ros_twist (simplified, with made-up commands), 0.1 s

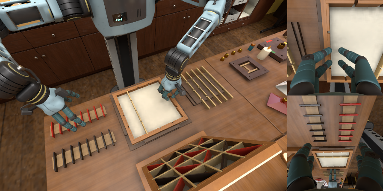R 445 -354 172, 0 30 -95, -100 1 0, 112, tips 19 -66 131, 19 66 131, -19 66 131, -19 -66 131. L 472 49 66, 0 0 -100, -1 -100 0, 14, tips 19 15 131, 19 -15 131, -19 -15 131, -19 15 131. Base. Camera 767 -214 622, -51 22 -83, 42 91 -1

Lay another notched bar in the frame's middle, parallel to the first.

right_twist: {linear: {x: 0.000, y: 0.000, z: 0.000}, angular: {x: 0.00, y: 0.00, z: 0.00}}
right_gripper: {position: 0.112}
right_thumb: {thumb_x: 0.000, thumb_y: 0.000, thumb_z: 0.000}
right_index: {index_x: 0.000, index_y: 0.000, index_z: 0.000}
right_middle: {middle_x: 0.000, middle_y: 0.000, middle_z: 0.000}
right_ring: {ring_x: 0.000, ring_y: 0.000, ring_z: 0.000}
left_twist: {linear: {x: 0.003, y: 0.222, z: 0.003}, angular: {x: 0.00, y: 0.00, z: 0.00}}
left_gripper: {position: 0.014}
left_thumb: {thumb_x: 0.000, thumb_y: 0.000, thumb_z: 0.000}
left_index: {index_x: 0.000, index_y: 0.000, index_z: 0.000}
left_middle: {middle_x: 0.000, middle_y: 0.000, middle_z: 0.000}
left_ring: {ring_x: 0.000, ring_y: 0.000, ring_z: 0.000}
cmd_vel: {linear: {x: 0.000, y: 0.000}, angular: {z: 0.00}}
